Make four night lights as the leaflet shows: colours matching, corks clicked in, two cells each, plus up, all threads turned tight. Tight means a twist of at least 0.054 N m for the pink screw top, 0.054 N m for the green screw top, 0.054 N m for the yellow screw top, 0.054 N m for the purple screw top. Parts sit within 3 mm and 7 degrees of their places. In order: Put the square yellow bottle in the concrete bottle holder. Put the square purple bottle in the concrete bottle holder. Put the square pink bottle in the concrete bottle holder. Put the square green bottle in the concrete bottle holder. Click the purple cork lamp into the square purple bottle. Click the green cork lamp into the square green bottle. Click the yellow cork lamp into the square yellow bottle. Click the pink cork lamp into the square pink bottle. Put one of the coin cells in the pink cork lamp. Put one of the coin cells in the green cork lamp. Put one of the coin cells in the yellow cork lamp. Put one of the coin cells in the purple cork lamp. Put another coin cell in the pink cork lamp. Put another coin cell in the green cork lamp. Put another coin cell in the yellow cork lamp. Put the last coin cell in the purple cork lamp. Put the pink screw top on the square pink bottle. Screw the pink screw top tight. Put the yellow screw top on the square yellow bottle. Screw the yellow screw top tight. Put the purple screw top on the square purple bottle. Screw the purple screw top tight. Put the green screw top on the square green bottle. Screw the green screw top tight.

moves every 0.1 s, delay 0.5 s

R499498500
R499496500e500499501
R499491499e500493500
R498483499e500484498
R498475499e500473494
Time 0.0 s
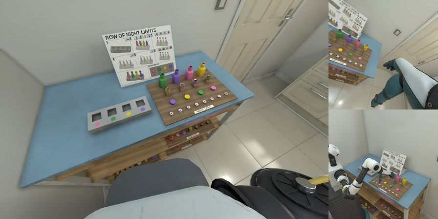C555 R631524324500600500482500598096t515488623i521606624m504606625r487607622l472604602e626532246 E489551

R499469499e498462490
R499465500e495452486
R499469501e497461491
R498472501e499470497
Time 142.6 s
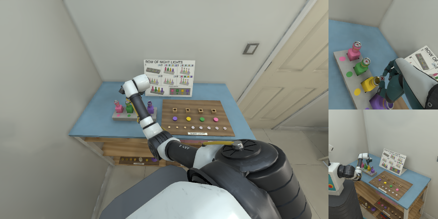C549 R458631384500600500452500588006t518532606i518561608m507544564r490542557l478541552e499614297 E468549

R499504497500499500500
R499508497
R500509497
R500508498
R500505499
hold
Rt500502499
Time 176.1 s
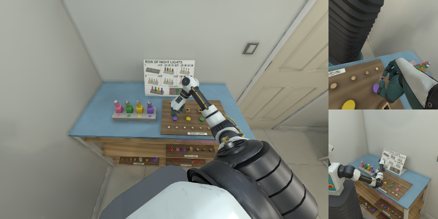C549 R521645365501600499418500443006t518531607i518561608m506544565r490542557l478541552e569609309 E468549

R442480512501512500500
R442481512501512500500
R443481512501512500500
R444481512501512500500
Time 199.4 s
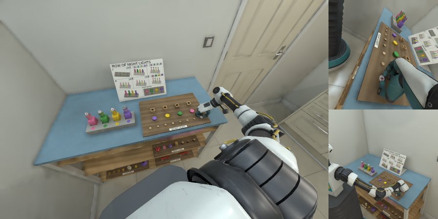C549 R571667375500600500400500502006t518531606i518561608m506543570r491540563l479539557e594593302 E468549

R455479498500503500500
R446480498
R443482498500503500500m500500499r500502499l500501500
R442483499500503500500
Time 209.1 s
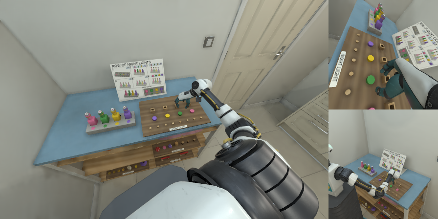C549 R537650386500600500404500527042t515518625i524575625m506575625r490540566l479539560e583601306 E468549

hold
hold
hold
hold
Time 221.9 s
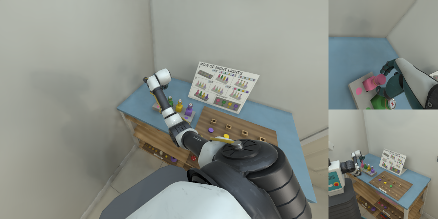C549 R496632405500600500485500599039t515520624i524574625m506573625r490540565l479540559e521614310 E468549

R500497499499451501500t500505500i500495500m500495500
R499497498500463501500
R499497498500476501500i500495500m500495500
R500498497500488500500t500504500i500495500m500496500
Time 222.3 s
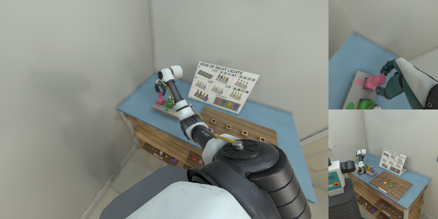C549 R496633405501600500422500563039t515520624i524574625m506573625r490540566l479540559e534609317 E468549

hold
Ri500498499m500498499
R500498499500500500500t501511497i499495498m500495498r500500498l500500498
R500498499t501519495i499492498m500492497r500500497
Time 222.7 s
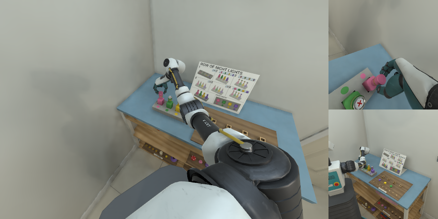C550 R496633405500600500400500509031t515524624i524570625m506569625r490540566l479540559e533595327 E468549

Rt501519494i499491498l501500497
Rt501519495i499489498m500490497r500500497
Rr500500497l501501498
Ri498489497l500500498
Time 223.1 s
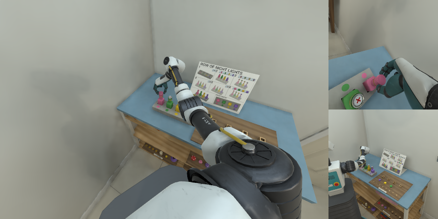C550 R496632405500600500400500502028t515524625i524568625m506567625r490540566l479540559e531592329 E468549

R500497497t502519495r500500497l500500498
Rt502518495i498491497m499492497l500500498
R499497498t501512497i499494498m499495498r500501497l500501498
Rt501511497l500501498
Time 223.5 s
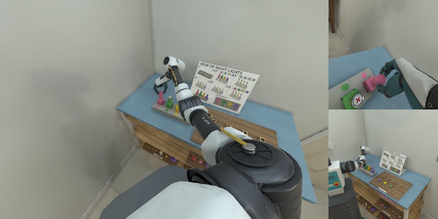C550 R496633405500600500400500502026t515526624i524568626m507566625r490540562l479540556e531591329 E468549

Rr500501498
Rt502513497m500494498r500501499l500501499
Rt502514497i499493499l500501499
R500497498500505500500r500501499
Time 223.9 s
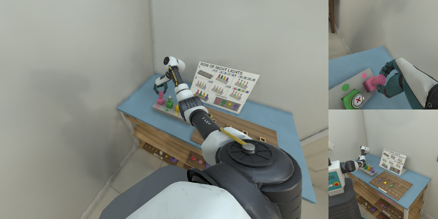C550 R496632405500600500400500502026t515526624i523567625m506566625r490540559l479540553e531592329 E468549

R500497498500512500500t501514497r499501499
R500498498500526500500
R500498497500540500500
R500499497500550500500t500512497m500495498r500501500
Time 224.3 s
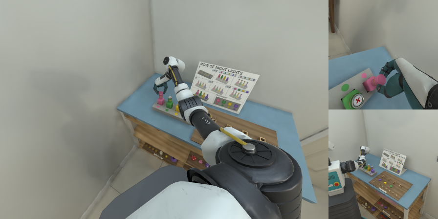C550 R496632405500600500400500502026t515525624i523567625m506566625r490541557l478541552e531592329 E468549

R499498497500554500500t501513497m500494498
R499498498500555500500t501515496i499492498
R498498498500555500500t501516496i499491498m500493498
R499498499500556499500t501515496
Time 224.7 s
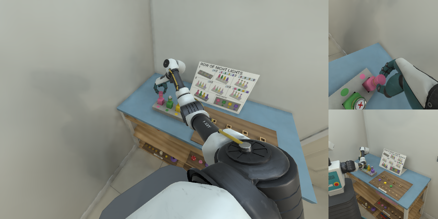C550 R496632405500600500403500525026t516526624i523568626m506566625r490542556l478542551e533597326 E468549

R499498499500555499500i499492498
R499498499500555499500
R499498498499556499500
R499498498499555499500t502513497
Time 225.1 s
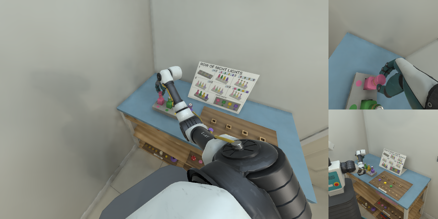C549 R496632405499600500444500583026t515526624i523568626m506566625r490543556l478542551e533611315 E468549

R499498498499556499500i499493498m500494498
R499498499499553499500
R499498499499548499500
R499498498499543499500t501510498i499495499m500496498
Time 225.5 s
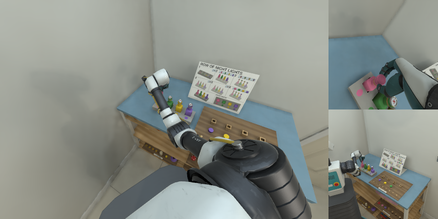C549 R496632405499600500515500599026t515526624i524568626m506566626r490543556l478542551e520613310 E468549

R499497498500534499500t500503500i500498500m500498500
R500497498500524499500t500499500i500501500m500501500
R500497498500513500500t500497500i500503500m500503500
R500498498500504500500t500495500i500505500m500505500
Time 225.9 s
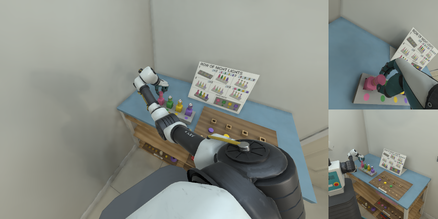C549 R496633405499600500576501565026t515526624i524568626m507566626r490543556l478542551e507604313 E468549

R500498498500494500500t500495500i500505500m500507500r500498503l501498502
R500498498500485500500t500497500m500505500r500499503l500499503
R500498498500475500500r500498507l501498506
R501498498500467500500r500500504l500499504
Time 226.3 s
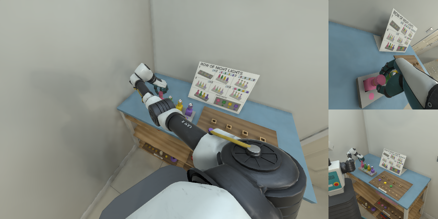C550 R496632405500600500596500528029t515524625i524569626m507567626r490543556l478542551e500588321 E468549

R501499498500460500500r500500503
R500498498501453500500m500499500r500500502l500500502
R500498498501448500500t500501500r500500502
R500498498501445500500r500500502
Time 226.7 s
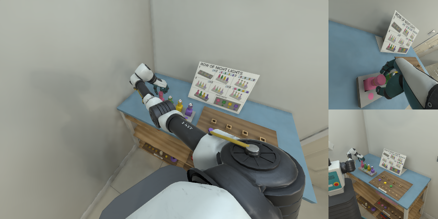C550 R496632405500600500592500538040t515519625i524574626m507574626r490542559l478541553e501590320 E468549

R501498499500445500500r500500502l501500501
R500498499500444500500
R500498499500445500500r500499501l501500501
R499498499500445501500
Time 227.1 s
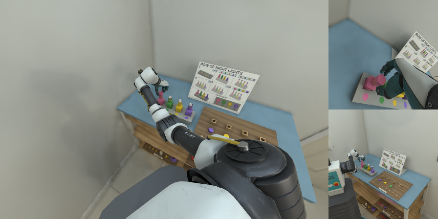C549 R496632405500600500557500582040t515519625i524574626m507574626r490541563l478539557e507605313 E468549

R500498499500444501500
R500498499500444501500
R500498499500445501500
R500498499499446501500
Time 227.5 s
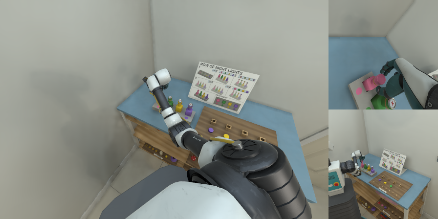C549 R496632405500600500487500599039t515520625i524574626m507574626r490541566l479539559e521613310 E468549

R500497499499451501500t500506500i500494500m500494500
R499497498500461501500
R499497498500474501500i500494500m500494500
R500497498500487500500i500498499m500499499
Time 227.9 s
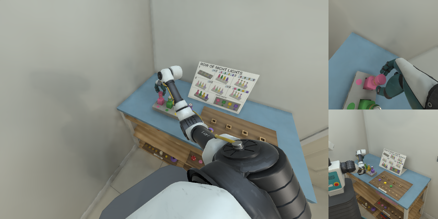C549 R496633405501600500423500564039t515520625i524574626m507574626r490540566l479539559e534610316 E468549

Rt501508498i499495499m499496498r500500499l500500499
Rt501516496i499492498m499493497r500500497l500500497
Rt502520494i499490498m499491497
Ri499490497m500491497r500500497
